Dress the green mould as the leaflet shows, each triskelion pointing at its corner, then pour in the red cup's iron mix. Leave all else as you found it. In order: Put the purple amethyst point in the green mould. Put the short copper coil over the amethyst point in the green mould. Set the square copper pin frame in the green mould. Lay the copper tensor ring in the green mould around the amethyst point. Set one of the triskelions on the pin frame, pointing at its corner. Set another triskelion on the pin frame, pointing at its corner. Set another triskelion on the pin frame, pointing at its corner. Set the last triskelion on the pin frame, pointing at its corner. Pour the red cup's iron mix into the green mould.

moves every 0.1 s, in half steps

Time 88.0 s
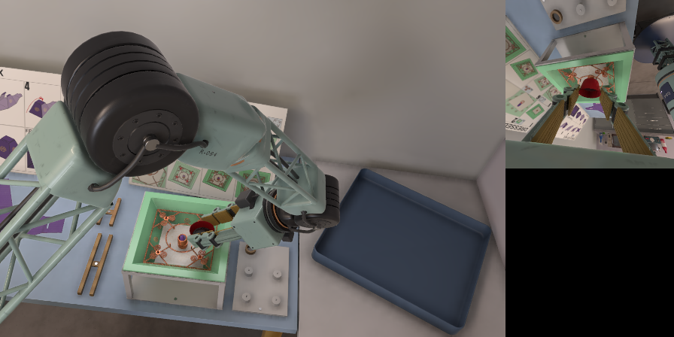C547 R497734414441576527459500409055e477587351

R494494500483500463500
R494496503481500461500
R493498502481500461500
R494500503483500463500
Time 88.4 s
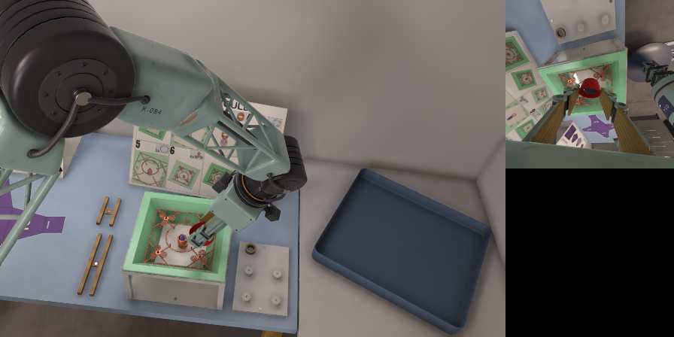C547 R496734415462591517458499409055e460576352

R493500505483498463500
R493500502484498464500
R492502503484500467500
R493502505486500471500
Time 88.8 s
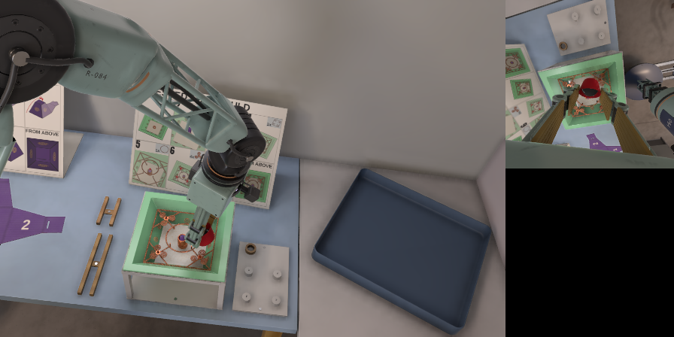C547 R494734415485599507458500409055e446568354

R493504505487500472500
R492504503487500472500
R492502503487500472500
R492504503486500474500
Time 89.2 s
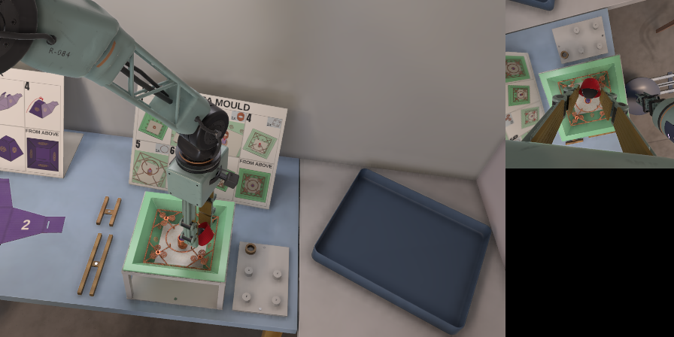C547 R493735416504600498458500409055e436565357

R492504503486500474500
R492504503487500472500
R490504505486500471500
R492504503486500471500
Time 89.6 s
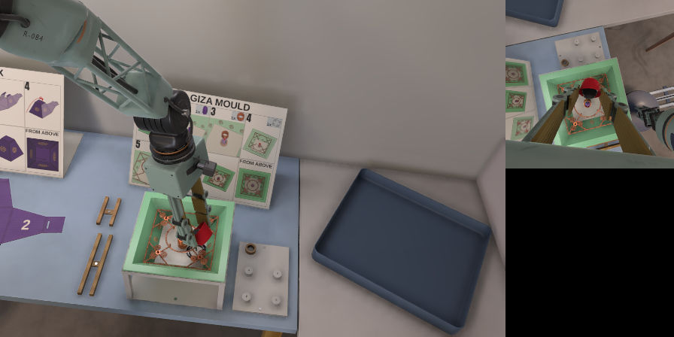C547 R491736417523597489458500409055e428564363

R490506505486500474500
R492506503486500474500
R492506503487500472500
R490506505487498472500
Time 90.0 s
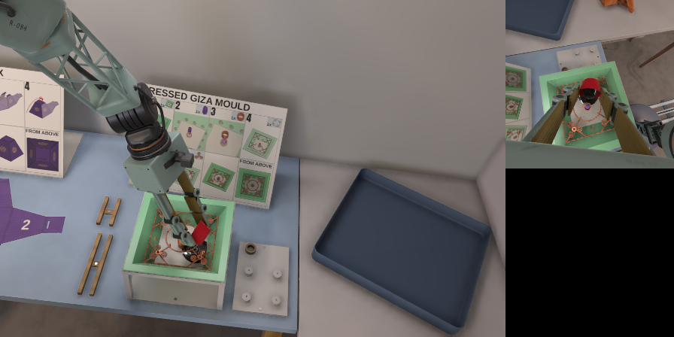C547 R489737418541589481458500409055e421567371

R492504503486500474500
R490502505484500472500
R489502503484500470500
R489502503484500467500
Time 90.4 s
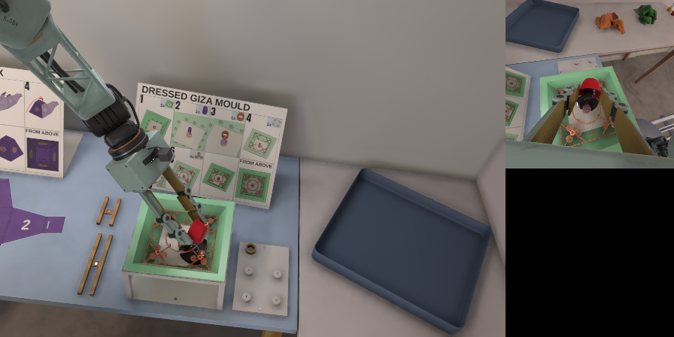C547 R487738419558577473458500409055e415571382

R490502505484500464500
R490504505483500463500
R488506505484500464500
R489506503484500467500
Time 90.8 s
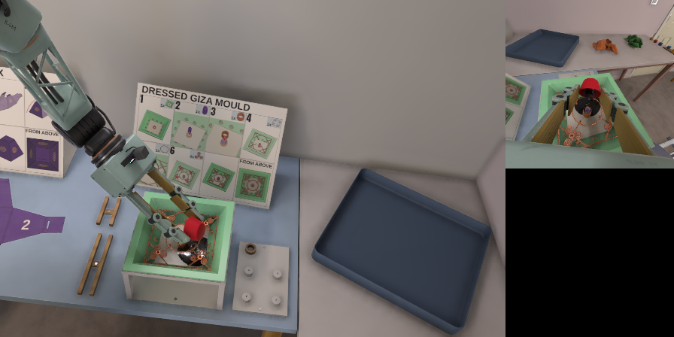C547 R485738420575557467459501409055e409581398

R492504503487500475500
R494502503491500483500
R499500499494502492500
hold
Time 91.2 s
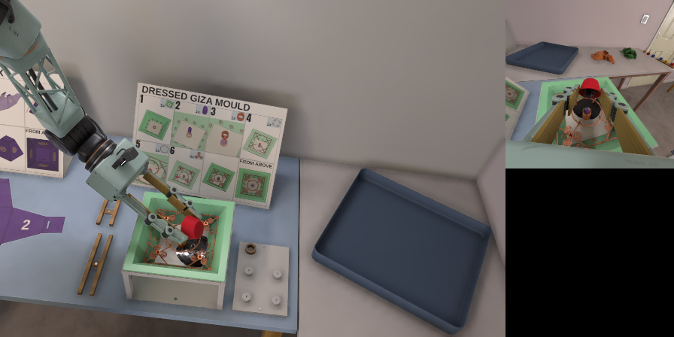C547 R484739420580547463458500409055e405589408

R500502500499500499500
hold
hold
hold
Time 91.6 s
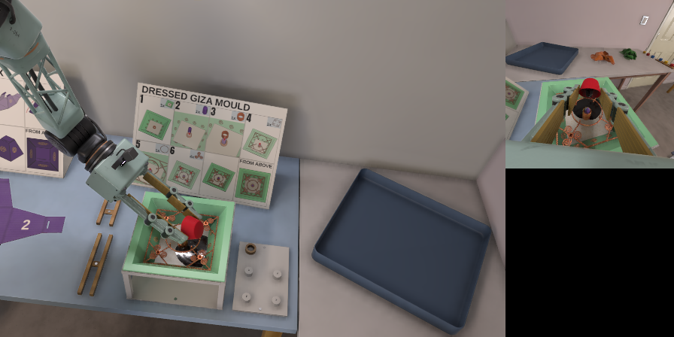C547 R484739420580547463459500409055e405590408

hold
hold
hold
hold
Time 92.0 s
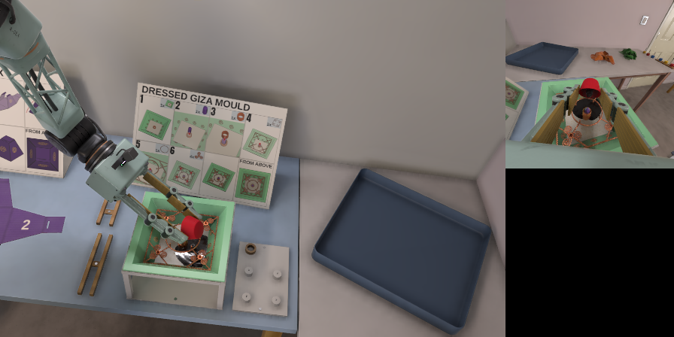C547 R484739420580547463459500409055e405590408

hold
hold
hold
hold
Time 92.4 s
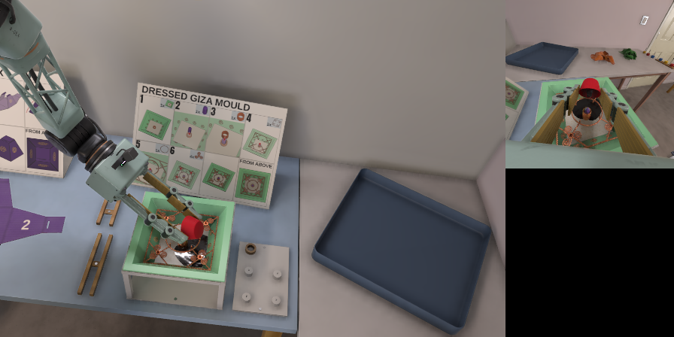C547 R484739420580547463459500409055e405590408

hold
hold
hold
hold
